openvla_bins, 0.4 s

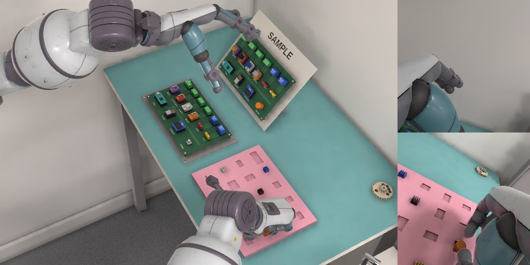R 165 239 1288, 1 60 80, 93 -30 22, 10, tips 24 37 133, 26 80 135, 8 54 93. L 70 -148 1060, 70 62 34, -51 78 -37, 119, tips 21 14 152, 30 -130 154, 6 -130 154. Base. Camera 1988, 0 -64 -77

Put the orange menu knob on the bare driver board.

129 133 136 128 129 127 21 128 128 128 128 128 128 128 128 128 128 128 128 128 128 128 255 128 128 128 128 128 128 128 128 128 128 128 128
